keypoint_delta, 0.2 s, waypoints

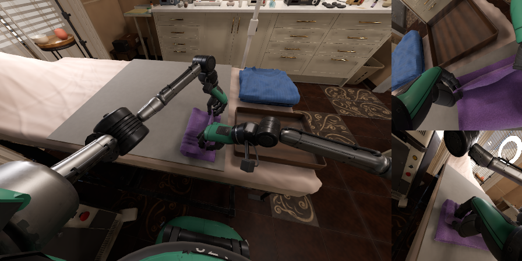R 26 420 252, -26 96 12, -87 -28 40, 4, tips 15 41 122, 20 59 125, 4 61 125, -13 57 123, -28 56 109. L 63 422 434, -30 96 0, -95 -30 2, 5, tips 17 -38 124, 21 -58 125, 4 -58 125, -13 -54 122, -28 -56 109. Base. Head 10 42. Camera 1249, -2 78 62, 100 3 0

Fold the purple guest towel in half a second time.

R504508497495498501503500497t501510496i500491497m500495498r500498499l500501500 L507507500501501499492499499t500486495i499508497m500503499r500499500l500499500 B501500500
